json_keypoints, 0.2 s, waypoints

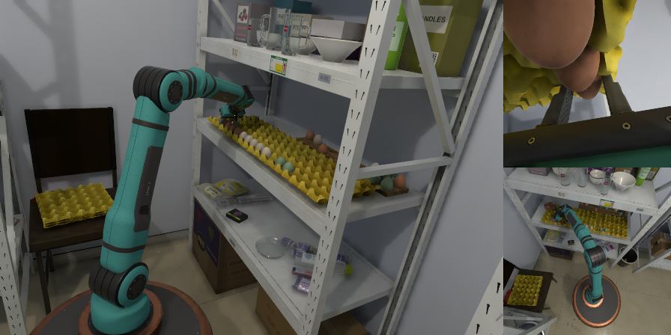R 774 -419 952, 68 19 -71, -27 96 0, 41. Base. Camera -827 -140 1410, 89 -24 -39, -22 -97 10
{"arm": {"points": [692.7, -441.9, 1036.3, 782.6, -447.9, 951.5, 766.2, -389.6, 951.6]}, "base": [0.0, 0.0, 0.000]}

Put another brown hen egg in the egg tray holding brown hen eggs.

{"arm": {"points": [692.8, -441.6, 1036.4, 784.7, -454.4, 951.6, 764.5, -382.7, 951.7]}, "base": [-0.2, 0.0, 0.000]}
